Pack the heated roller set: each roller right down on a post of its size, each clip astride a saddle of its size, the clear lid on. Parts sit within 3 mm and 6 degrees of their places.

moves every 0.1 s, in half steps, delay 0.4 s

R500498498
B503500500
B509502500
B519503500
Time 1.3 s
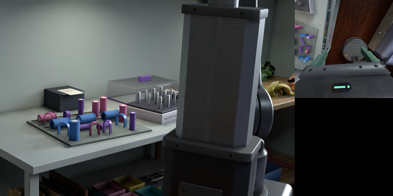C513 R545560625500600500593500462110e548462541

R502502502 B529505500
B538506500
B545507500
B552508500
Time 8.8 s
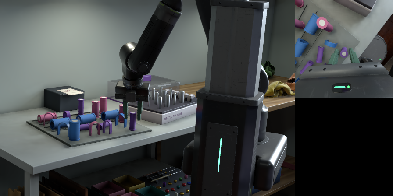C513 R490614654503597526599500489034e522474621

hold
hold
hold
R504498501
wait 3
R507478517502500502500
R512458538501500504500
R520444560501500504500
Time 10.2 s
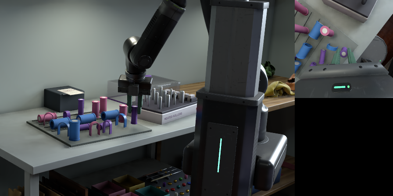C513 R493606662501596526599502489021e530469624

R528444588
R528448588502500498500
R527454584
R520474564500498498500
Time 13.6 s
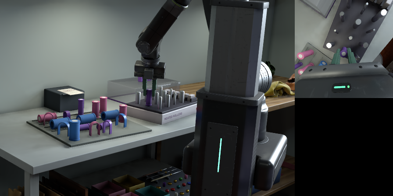C513 R503604700503596527599500489023e535471644

R500476498
R500450498502500502509
R493434493505500509500
R482436485508500513500
R462460463
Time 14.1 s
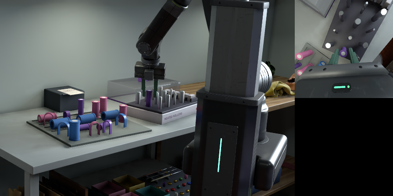C513 R504603700503596526599500489031e536471643

R444490444499500504500
R437518437496500499500
R441536438495500495500
R445544440495500493500
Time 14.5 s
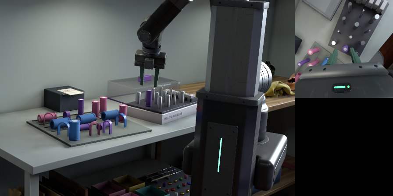C513 R500590697497595530599507489040e544465635

R452544445495500493500
R469538465497500495500
R487530484497500495500
R497524493
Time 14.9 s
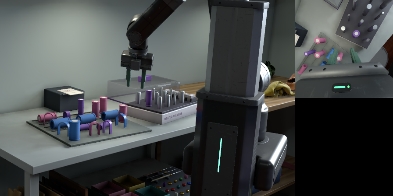C513 R487595684499596528599504489040e533469632

R500518498
hold
hold
R504500501
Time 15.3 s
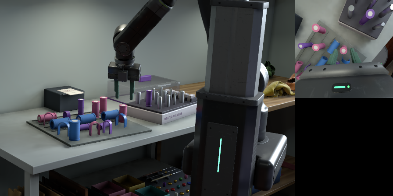C513 R481603677503597526599500489040e525473631

hold
R502502500
R500518500
R502534500502502502500
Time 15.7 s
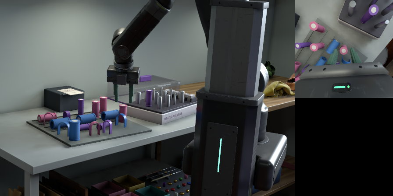C513 R481605677503597526599500489040e524474632

R502540500
R502534500500500500500
R502520500
R502506500
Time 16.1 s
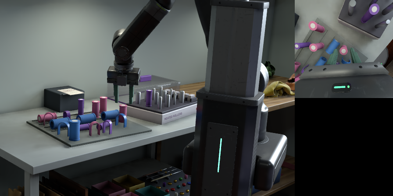C513 R481608677503597526599500489040e521476633

hold
R502498498500500502460
hold
R502498500500500500500
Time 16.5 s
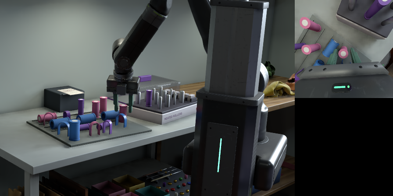C513 R481614677503597526599500488040e517479634

hold
R502500500
hold
hold
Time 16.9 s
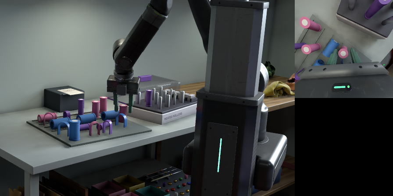C513 R481614677502597526599501488037e517478634

hold
R517476507
R534452516502498502500
R553434525
R570428532500498500500
R577428535
